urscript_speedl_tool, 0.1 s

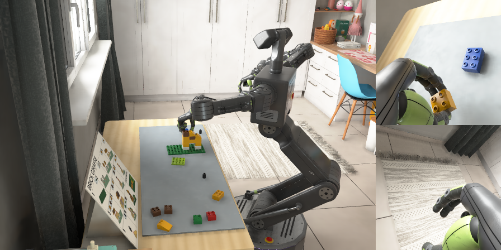R 406 821 2448, -1 100 -2, -80 0 60, 50, tips 15 14 124, 24 79 125, 6 79 126, -10 40 66, -21 39 60. L 6 846 1829, 0 100 -1, 82 -1 -57, 25, tips 15 -27 124, 24 -67 125, 7 -67 125, -10 -40 60, -21 -39 54. Base. Camera 911, 1 40 92, 100 -1 0

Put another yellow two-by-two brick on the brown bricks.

speedl(in_tool([0.000, 0.000, 0.000, 0.00, 0.00, 0.00]), a=5) # right
rq_move(124) # right
set_thumb([0.000, 0.000, 0.000]) # right
set_index([0.000, 0.000, 0.000]) # right
set_middle([0.000, 0.000, 0.000]) # right
set_ring([0.000, 0.000, 0.000]) # right
set_little([0.000, 0.000, 0.000]) # right
speedl(in_tool([-0.001, -0.004, -0.014, 0.00, 0.00, 0.00]), a=5) # left
rq_move(227) # left
set_thumb([0.000, 0.020, 0.010]) # left
set_index([0.001, -0.020, 0.000]) # left
set_middle([-0.001, -0.010, 0.010]) # left
set_ring([0.001, -0.008, -0.025]) # left
set_little([-0.004, -0.010, -0.012]) # left
set_base([0.000, 0.000, 0.00])
